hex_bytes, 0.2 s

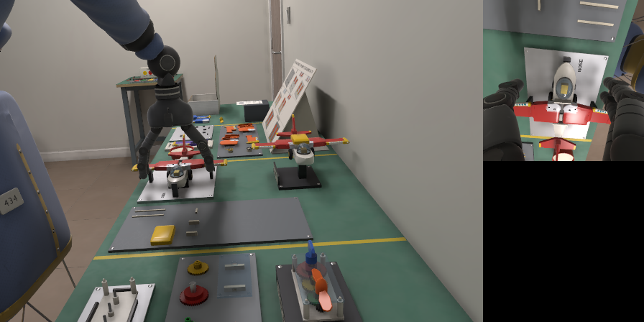R -187 333 986, 0 100 1, -100 0 -5, 147, tips 0 -86 177, 15 84 179, -15 84 179. Base. Camera 398, -2 32 95, 100 6 0

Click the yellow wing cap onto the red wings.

97680B7C28BF7977FE26B8008347F58007C27F88007CF7F7800800800
